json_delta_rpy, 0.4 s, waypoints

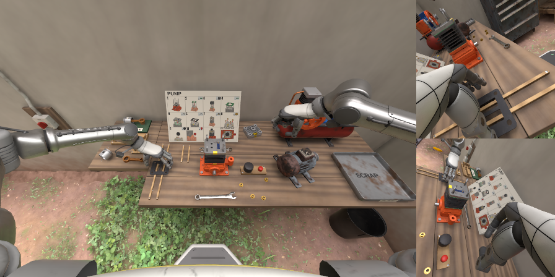R 549 -296 276, 0 0 -100, 62 79 0, 9, tips 17 32 122, 18 69 124, 7 47 80, -11 43 71. L 536 255 44, -11 -1 -99, 0 100 -1, 104, tips 9 10 133, 25 -112 135, 7 -112 135, -11 -113 131. Base. Head 0 49. Camera 134 0 716, 66 0 -75, 0 -100 0

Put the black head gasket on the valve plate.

{"right": {"position": {"x": -0.1, "y": 0.0, "z": 0.1}, "thumb": {"thumb_x": -0.1, "thumb_y": 0.1, "thumb_z": 0.2}, "index": {"index_x": -0.1, "index_y": -0.5, "index_z": -0.1}, "middle": {"middle_x": -0.1, "middle_y": 0.2, "middle_z": 0.1}, "ring": {"ring_x": 0.0, "ring_y": 0.2, "ring_z": 0.0}}, "left": {"position": {"x": 1.2, "y": -1.2, "z": -29.9}, "rotation": {"roll": 0.0, "pitch": -0.4, "yaw": 0.5}, "thumb": {"thumb_x": 0.4, "thumb_y": -0.2, "thumb_z": 0.0}, "index": {"index_x": -0.1, "index_y": -0.5, "index_z": 0.1}, "middle": {"middle_x": 0.0, "middle_y": -0.2, "middle_z": 0.0}, "ring": {"ring_x": 0.0, "ring_y": 0.5, "ring_z": 0.0}}, "base": {"forward": 0.1, "left": -0.2, "turn_left": 0.0}}
